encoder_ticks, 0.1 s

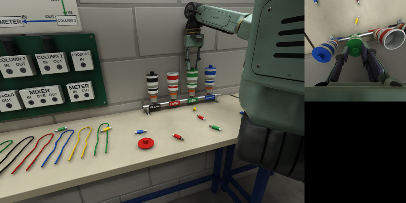R joints 54 111 -74 68 -75 112 -147, 770 -173 217, 0 0 -100, 24 97 0, 34. Torso joints 614. Base. Camera 109 229 316, 91 -24 -35, -28 -96 -7
2667,3312,1205,2821,1194,3321,378,34,614,0,0,2048

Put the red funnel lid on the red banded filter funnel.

2659,3335,1218,2808,1208,3342,385,34,614,0,0,2048
